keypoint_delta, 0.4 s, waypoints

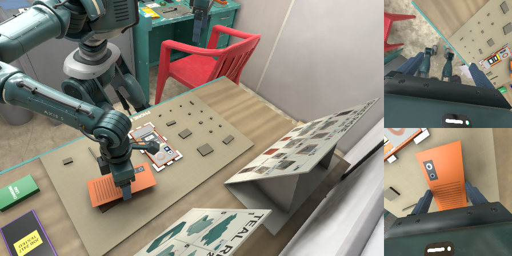R -121 568 322, -1 100 0, 45 0 -89, 79. L 69 341 794, 0 100 0, -25 0 -97, 110. Base. Camera 614, 9 72 69, 99 -12 0

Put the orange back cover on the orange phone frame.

R535499582568498507435500500 L500500500
